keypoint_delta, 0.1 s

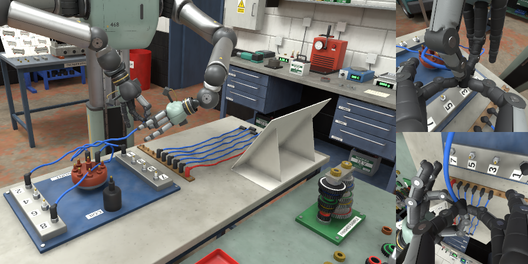R -163 449 1090, 50 86 -2, -71 42 57, 10, tips 0 -13 144, 23 79 145, 0 14 145, -23 84 143. L -149 470 1086, -88 48 3, 4 1 100, 14, tips 0 19 129, 23 -78 145, 0 -13 131, -23 -78 145. Base. Camera 672, 2 41 91, 100 -6 0

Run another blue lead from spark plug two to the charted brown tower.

R491490496489507504505497497t500522488i500500500m500467480r500497501 L526485501503505520501504483t500511500i500486492m500490499r500484491 B500500500
